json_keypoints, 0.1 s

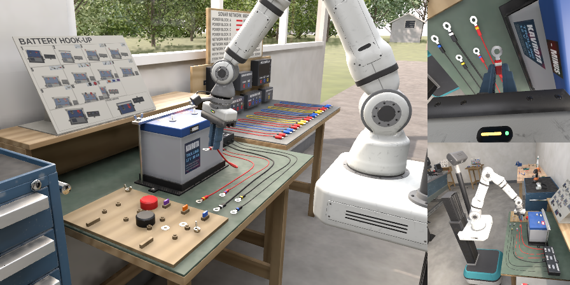R 504 101 154, 14 1 -99, 93 -34 13, 11. Base. Camera -48 1008 487, 50 -82 -30, -85 -52 1
{"arm": {"points": [486.9, 100.0, 272.5, 489.9, 106.6, 151.7, 518.7, 96.2, 155.8]}, "base": [0.0, 0.0, 0.000]}

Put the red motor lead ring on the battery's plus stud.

{"arm": {"points": [498.8, 88.7, 334.0, 503.2, 95.8, 213.9, 519.5, 84.4, 215.4]}}
